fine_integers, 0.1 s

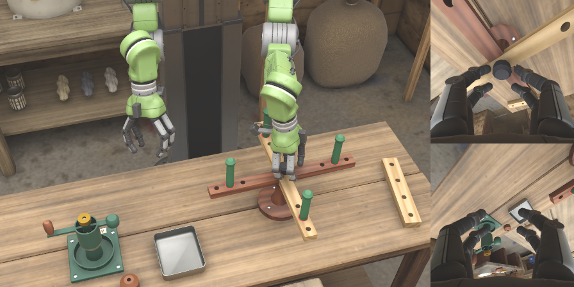R 423 -261 1002, 34 -6 -94, 58 80 16, 55, tips 19 -35 146, 18 36 147, -18 35 146, -18 -35 147. L 546 77 954, 11 15 -98, -80 59 1, 40, tips 18 28 147, 18 -28 147, -18 -26 146, -18 26 146. Base. Camera 1383 -349 2003, -67 18 -72, 26 97 0
42336,-26071,100161,8950,26490,797,5524,1871,-3536,14636,1842,3588,14689,-1842,3530,14625,-1842,-3516,14661,54550,7700,95376,-13380,26564,1340,3969,1846,2796,14678,1842,-2773,14655,-1842,-2563,14618,-1842,2570,14601,0,0,0

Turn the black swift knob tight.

42346,-26068,100153,8950,26493,794,5503,1871,-3561,14635,1842,3579,14695,-1842,3588,14618,-1842,-3579,14656,54562,7803,95294,-14349,26718,931,3874,1846,2778,14680,1842,-2692,14655,-1842,-2699,14638,-1842,2770,14701,-4,6,2
